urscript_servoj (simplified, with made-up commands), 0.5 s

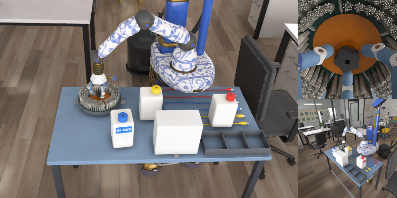R joints 74 51 -20 92 24 41 -59, 80 -509 70, 0 0 -100, 69 -72 0, 47, tips 0 -32 146, 27 16 146, -27 16 146. Torso joints 529. Base. Camera 1584 -678 1272, -74 23 -63, 25 97 6
servoj([1.2842, 0.8934, -0.3516, 1.6044, 0.4142, 0.7216, -1.0221])
rq_move(171)
set_thumb([0.000, -0.032, 0.146])
set_index([0.027, 0.016, 0.146])
set_middle([-0.027, 0.016, 0.146])
set_torso([0.529])
set_base([0.000, 0.000, 0.0000])

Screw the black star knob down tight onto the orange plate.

servoj([1.4616, 0.8652, -0.1005, 1.5980, 0.1230, 0.6936, -1.9447])
rq_move(170)
set_thumb([0.000, -0.031, 0.146])
set_middle([-0.027, 0.015, 0.146])
set_torso([0.528])
set_base([0.000, 0.000, -0.0001])
